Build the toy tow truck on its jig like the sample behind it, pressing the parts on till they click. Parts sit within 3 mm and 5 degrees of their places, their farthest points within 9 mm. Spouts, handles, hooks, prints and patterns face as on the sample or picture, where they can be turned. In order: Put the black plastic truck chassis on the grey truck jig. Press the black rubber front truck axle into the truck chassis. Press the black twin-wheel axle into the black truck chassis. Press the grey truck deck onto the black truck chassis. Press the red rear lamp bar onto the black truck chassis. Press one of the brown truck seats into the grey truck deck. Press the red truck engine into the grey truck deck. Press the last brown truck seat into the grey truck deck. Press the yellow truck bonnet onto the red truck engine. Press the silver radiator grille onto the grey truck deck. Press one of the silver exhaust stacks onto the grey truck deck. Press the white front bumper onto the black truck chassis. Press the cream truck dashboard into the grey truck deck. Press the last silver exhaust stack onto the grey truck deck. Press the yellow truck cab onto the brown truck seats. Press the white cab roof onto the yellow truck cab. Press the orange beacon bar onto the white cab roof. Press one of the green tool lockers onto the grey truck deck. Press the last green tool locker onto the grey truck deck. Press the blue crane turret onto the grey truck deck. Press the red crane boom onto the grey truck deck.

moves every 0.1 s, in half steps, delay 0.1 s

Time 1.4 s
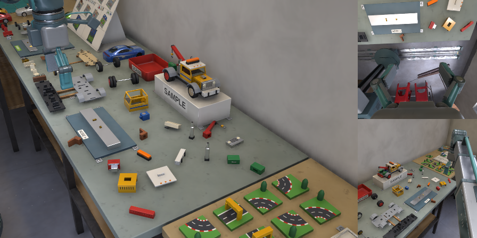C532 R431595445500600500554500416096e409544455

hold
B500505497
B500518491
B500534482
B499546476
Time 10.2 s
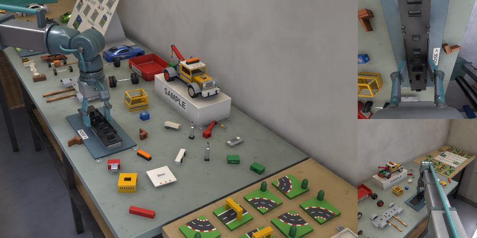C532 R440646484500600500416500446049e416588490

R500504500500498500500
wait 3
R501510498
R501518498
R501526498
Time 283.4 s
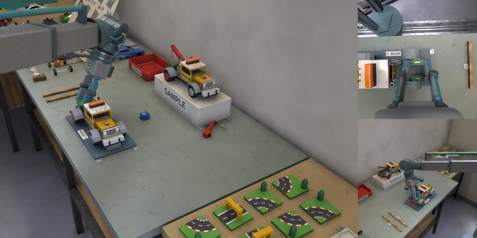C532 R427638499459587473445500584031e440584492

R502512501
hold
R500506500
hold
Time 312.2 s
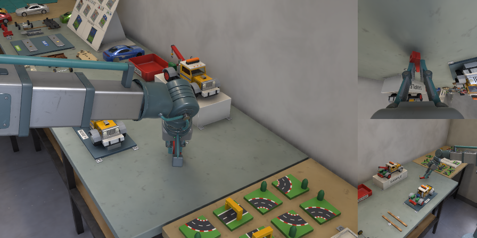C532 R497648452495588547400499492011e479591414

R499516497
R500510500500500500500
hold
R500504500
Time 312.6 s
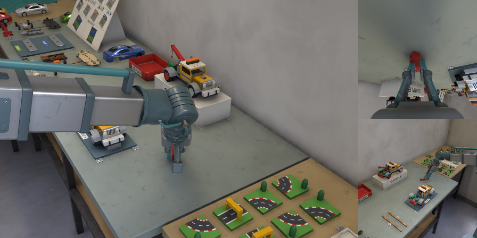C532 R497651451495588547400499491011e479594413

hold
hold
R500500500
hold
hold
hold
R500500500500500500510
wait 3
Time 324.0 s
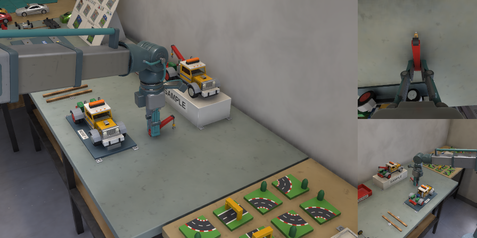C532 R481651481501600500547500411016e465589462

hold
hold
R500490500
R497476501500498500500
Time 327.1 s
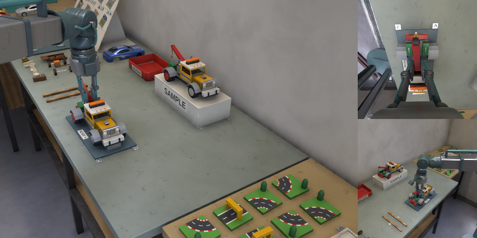C532 R433633494500600500584500555015e423573471

R500510500
R500510500
R500510500
hold
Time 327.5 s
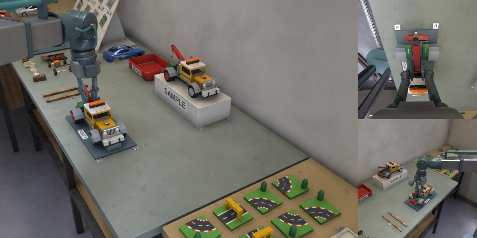C532 R434635494500600500584500555015e423575471

hold
R500510500
R500516500
R500522500
R500526500498502499500
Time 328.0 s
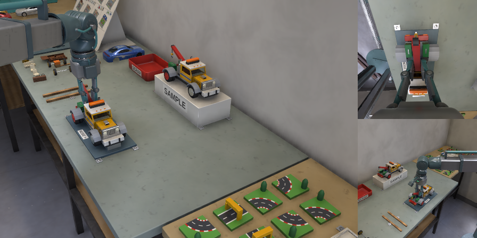C532 R433635494500600501584500555015e423575471

R502528501
hold
hold
R501518498500500500500
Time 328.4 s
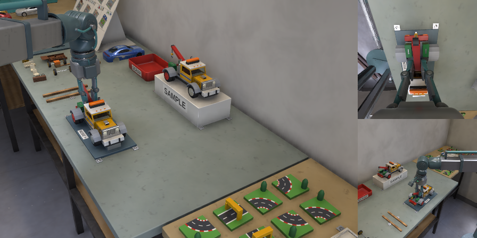C532 R433635494500600501584499554015e423575472

R501510498501500498510
R499508497501500498505
hold
hold
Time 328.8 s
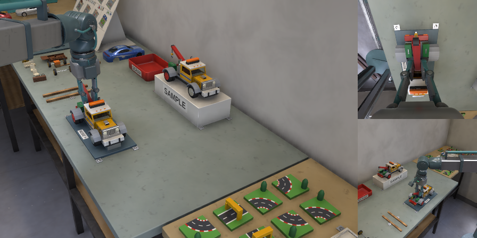C532 R433636494501600501584499554019e423575471

R500496500
R500488500
R502476501
R500454500
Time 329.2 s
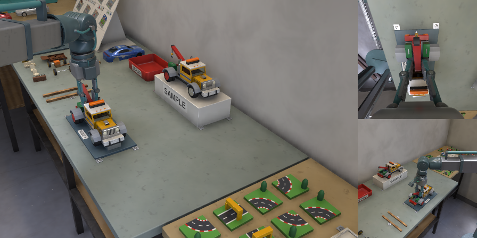C532 R433636494501600501584499554021e422576470

R500432500500500500539
R498414499
R500404500
R500404500
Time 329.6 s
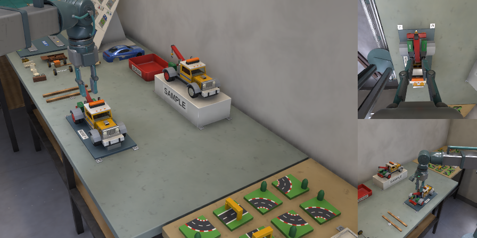C532 R433624494501600501584499554024e422567470

R500410500
R500430500
R500450500
R500474500
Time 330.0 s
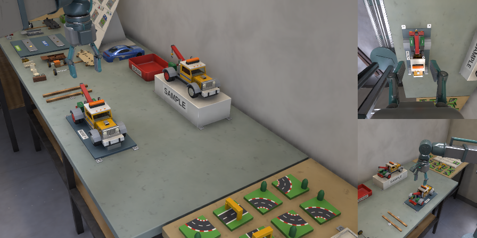C532 R433610494501600501584498554060e422554470

hold
hold
hold
R500500500
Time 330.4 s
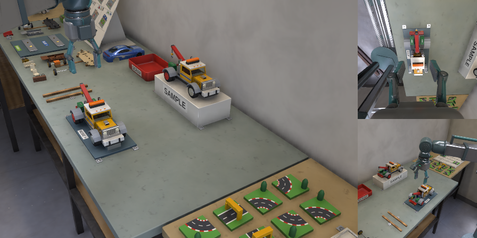C532 R433608494501600501584499554060e422552470

hold
hold
hold
hold
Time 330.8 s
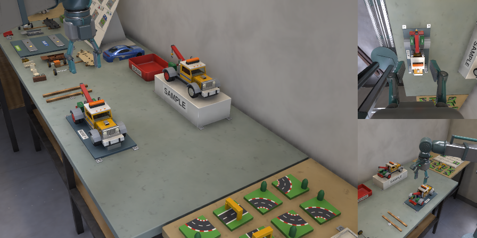C532 R433607494501600501584499554060e422552470

hold
hold
hold
hold
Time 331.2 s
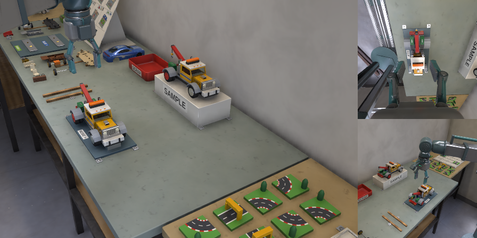C532 R433607494501600501584499554060e422552470

done
